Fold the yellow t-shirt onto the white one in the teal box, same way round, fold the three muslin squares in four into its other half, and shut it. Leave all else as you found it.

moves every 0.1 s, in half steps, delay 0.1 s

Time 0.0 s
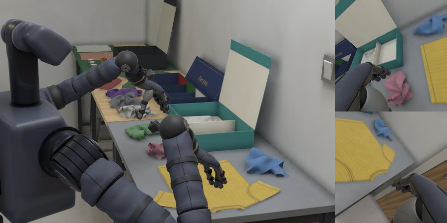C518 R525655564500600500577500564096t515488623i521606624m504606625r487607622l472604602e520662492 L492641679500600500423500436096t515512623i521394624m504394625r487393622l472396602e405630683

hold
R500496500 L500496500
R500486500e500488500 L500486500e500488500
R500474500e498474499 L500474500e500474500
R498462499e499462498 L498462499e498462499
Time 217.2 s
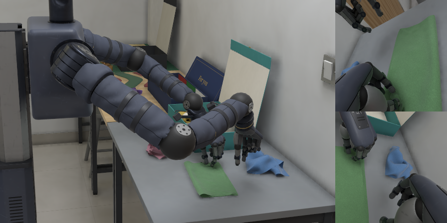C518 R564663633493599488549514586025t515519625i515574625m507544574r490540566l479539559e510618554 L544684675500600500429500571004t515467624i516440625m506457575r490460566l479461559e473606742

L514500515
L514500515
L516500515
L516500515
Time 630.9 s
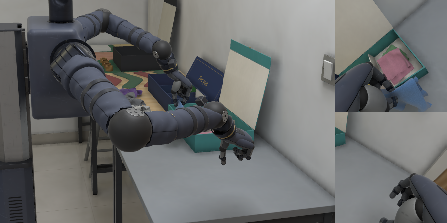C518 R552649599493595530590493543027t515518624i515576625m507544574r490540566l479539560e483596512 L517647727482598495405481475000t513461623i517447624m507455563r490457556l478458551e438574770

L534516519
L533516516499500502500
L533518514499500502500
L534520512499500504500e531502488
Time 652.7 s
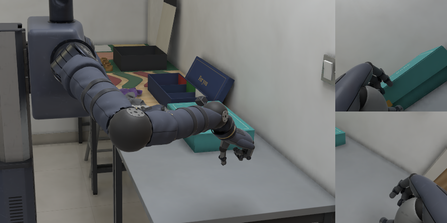C518 R552649599493595531590493543027t515518624i515576625m507544574r490540566l479539560e483596512 L507671741573568512433574490031t515485625i515421625m506456574r490460566l479461560e413598771

L474442488497502518500
L477438487497500518500
L479436485496500520500
L483434487496500520500
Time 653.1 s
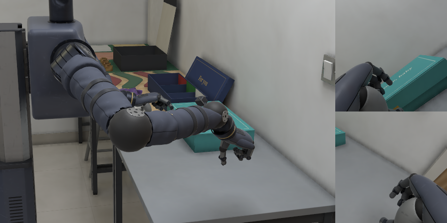C518 R552649599493595531590493543027t515518624i515576625m507544574r490540566l479539560e483596512 L502659738563577510424564489033t515486625i515420625m506456574r490460566l479461560e403587772

L487432488497500518500
L491434487497500518500
L495444488498500514500
L498458491499502510500
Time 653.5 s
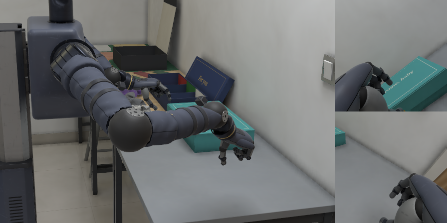C518 R552649599493595531590493543027t515518624i515576625m507544574r490540566l479539560e483596512 L499645736552585508416553487033t515486625i515420625m506456574r490460566l479461560e394580771

L499478496498502506500
hold
hold
hold
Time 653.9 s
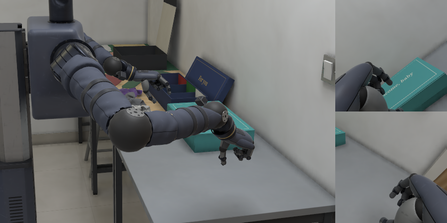C518 R552649599493595530590493543027t515518624i515576625m507544574r490540566l479539560e483596512 L498641735549587507414550487033t515486625i515420625m506456574r490460566l479461560e393579770

hold
hold
hold
hold
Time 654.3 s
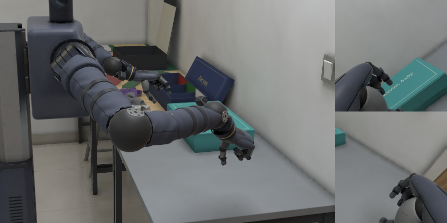C518 R552649599493595530590493543027t515518624i515576625m507544574r490540566l479539560e483596512 L498641735549587507414550487033t515486625i515420625m506456574r490460566l479461560e393579770

hold
hold
hold
hold
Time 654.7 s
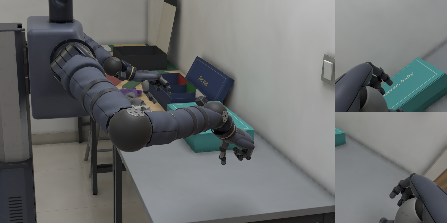C518 R552649599493595530590493543027t515518624i515576625m507544574r490540566l479539560e483596512 L498641735549587507414550487033t515486625i515420625m506456574r490460566l479461560e393579770

done
